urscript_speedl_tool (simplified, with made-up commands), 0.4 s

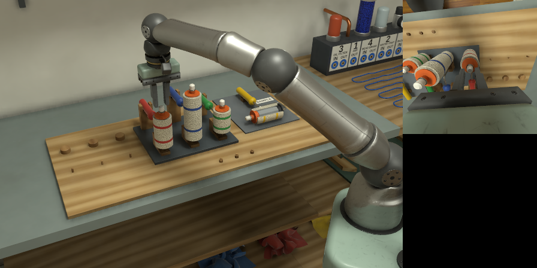R -127 619 1151, -1 100 2, -91 0 -41, 23. Base. Camera 825, -1 54 84, 100 1 0

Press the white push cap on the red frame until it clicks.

speedl(in_tool([0.000, -0.002, -0.001, 0.00, 0.01, 0.00]), a=5)
rq_move(255)
set_base([0.000, 0.000, 0.000])
